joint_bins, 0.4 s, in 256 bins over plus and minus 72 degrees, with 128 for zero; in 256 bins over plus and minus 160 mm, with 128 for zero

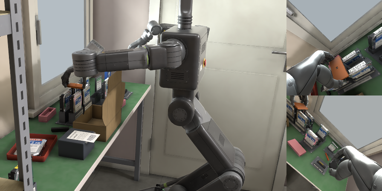R joints 110 99 -102 135 -104 62 -153, 345 -346 991, 0 0 -100, 97 24 0, 26, tips 15 28 124, 21 68 125, 4 69 125, -13 64 122, -27 66 110. L joints 85 30 -89 106 47 -83 82, 514 74 932, 0 0 -100, -100 -7 0, 74, tips 15 -4 124, 21 -94 125, 4 -94 125, -13 -88 121, -27 -89 109. Torso joints 290. Base. Camera -247 1502 1452, 26 -91 -33, -96 -29 5

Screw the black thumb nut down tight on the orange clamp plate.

128 128 128 128 128 128 128 28 128 128 128 128 128 128 128 128 128 128 128 128 128 128 128 126 128 127 127 126 129 128 159 128 128 128 128 128 128 128 128 128 128 128 128 128 128 128 128 128 128 128
